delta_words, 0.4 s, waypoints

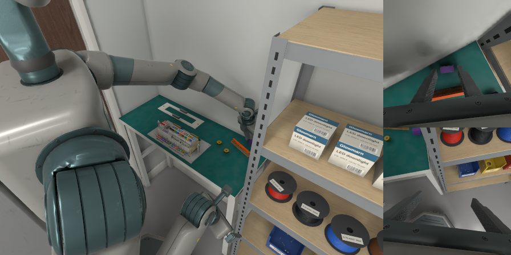R 83 751 366, 35 88 33, 51 12 -85, 128. L 287 851 849, 23 97 12, 47 0 -88, 52. Base. Camera 883, -3 66 75, 100 5 0

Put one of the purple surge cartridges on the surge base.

R right 0 tipaway 0 L down 4 near 1 tipaway 0 B500500500
